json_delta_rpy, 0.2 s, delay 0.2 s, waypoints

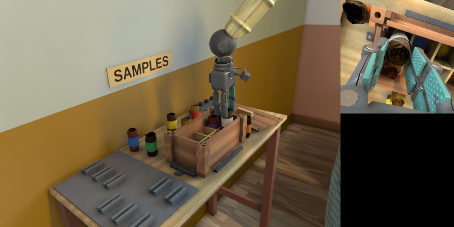R 592 -206 139, 1 -8 -100, -4 100 -8, 39. Camera 125 539 507, 65 -65 -40, -73 -68 -6

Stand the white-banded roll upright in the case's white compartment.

{"arm": {"position": {"x": -1.2, "y": -0.2, "z": -27.3}, "rotation": {"roll": -0.4, "pitch": 0.5, "yaw": 0.0}, "grip": 0.32}}
